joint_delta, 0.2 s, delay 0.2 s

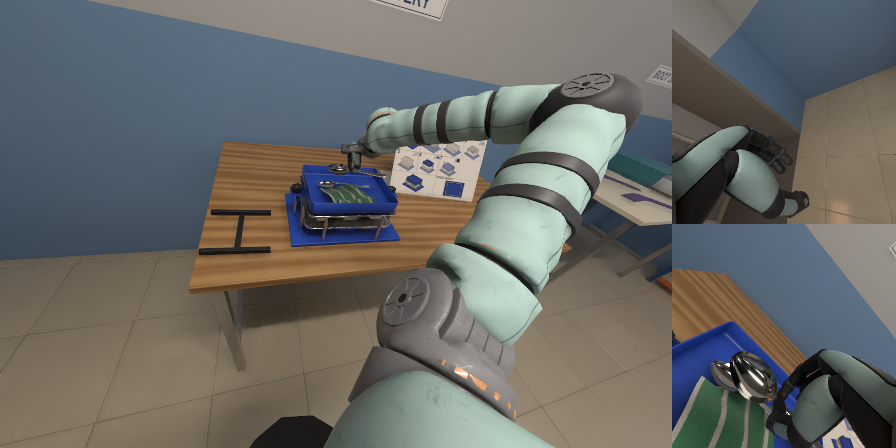R joints 41 133 -57 108 87 -39 80, 412 -623 200, 9 -9 -99, 69 -71 13, 0, tips 15 30 91, 16 43 92, 6 38 53. L joints 35 131 -32 118 118 -40 36, 456 432 222, 0 0 -100, -100 -4 0, 32, tips 12 -17 105, 18 -62 105, 4 -62 106. Torso joints 172. Base. Head -56 35. Camera 156 -73 514, 32 -68 -66, -81 -56 18

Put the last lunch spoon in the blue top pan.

R497463467531362544577501t502513491i502491493m500500500 L501500499500500500499501t500501500i500500500m500500500 B500500500
